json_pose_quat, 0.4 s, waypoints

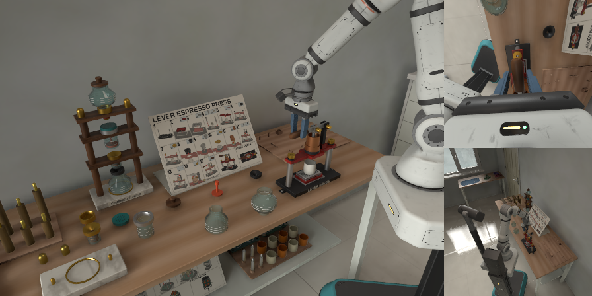R 421 -147 225, 0 0 -100, 63 -78 0, 36. Base. Camera 536 899 717, 13 -87 -47, -99 -13 -2
{"arm": {"position": [0.421, -0.147, 0.225], "rotation": [0.001, -0.942, -0.334, -0.001], "gripper": 0.036}, "base": [0.000, 0.000, 0.000]}

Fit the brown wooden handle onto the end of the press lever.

{"arm": {"position": [0.405, -0.161, 0.291], "gripper": 0.080}}
